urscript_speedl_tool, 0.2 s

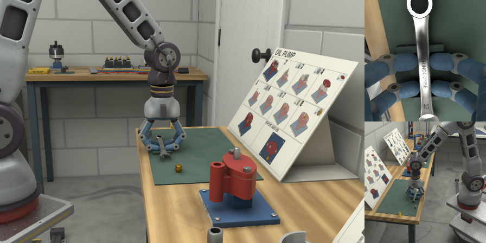R -48 343 965, 0 100 1, 99 0 12, 12, tips 19 -15 130, 18 13 130, -18 14 130, -18 -15 130. Camera 343, 0 26 96, 100 -2 0

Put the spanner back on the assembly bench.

speedl(in_tool([0.000, 0.000, 0.000, 0.00, 0.00, 0.00]), a=5)
rq_move(204)
set_thumb([0.000, -0.014, 0.001])
set_index([0.000, 0.028, 0.000])
set_middle([0.000, 0.021, 0.000])
set_ring([0.000, -0.018, -0.001])
